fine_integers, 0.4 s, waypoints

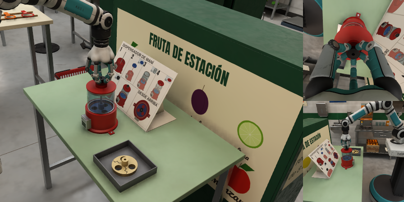R 617 198 238, 0 -1 -100, 85 -53 0, 29, tips 0 -23 146, 21 -7 146, 12 18 146, -13 19 146, -21 -7 147. Camera 130 -802 843, 51 67 -54, 83 -56 9
61719,19805,23777,27377,15268,-33,2939,0,-2347,14572,2117,-710,14602,1209,1799,14644,-1339,1863,14624,-2143,-667,14685

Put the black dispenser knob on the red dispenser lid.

61702,19725,23559,31268,2564,-47,1488,0,239,12887,-1181,990,12103,-904,-1473,11750,581,-1514,11825,1659,736,11684
